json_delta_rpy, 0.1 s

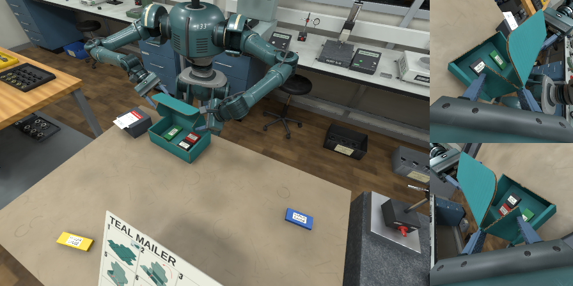R 424 -17 171, 22 73 -64, 62 -61 -49, 66. L 487 177 174, -23 -72 -65, -86 -17 49, 65. Base. Camera 1072 399 719, -65 -17 -74, -29 96 3

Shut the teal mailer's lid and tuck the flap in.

{"right": {"position": {"x": 7.5, "y": -0.6, "z": -9.2}, "rotation": {"roll": 1.2, "pitch": 4.2, "yaw": -3.7}, "grip": 0.62}, "left": {"position": {"x": 6.3, "y": -3.7, "z": -9.4}, "rotation": {"roll": 1.5, "pitch": 4.0, "yaw": 3.8}, "grip": 0.61}}
